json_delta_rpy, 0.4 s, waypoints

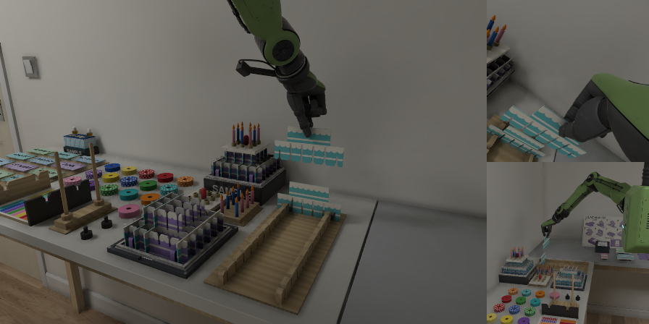R 560 -578 218, 10 -19 -98, 98 -14 13, 0, tips 15 42 125, 16 55 126, 7 44 67, -10 41 59. Base. Camera -161 -729 367, 88 37 -29, 39 -92 0

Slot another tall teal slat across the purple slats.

{"arm": {"position": {"x": -0.7, "y": 0.6, "z": 39.3}, "rotation": {"roll": -0.3, "pitch": 0.5, "yaw": -0.4}, "thumb": {"thumb_x": 0.8, "thumb_y": 7.2, "thumb_z": -2.2}, "index": {"index_x": 1.0, "index_y": -6.9, "index_z": -2.1}, "middle": {"middle_x": 0.0, "middle_y": 0.0, "middle_z": 0.4}, "ring": {"ring_x": 0.0, "ring_y": 0.0, "ring_z": -0.1}}}
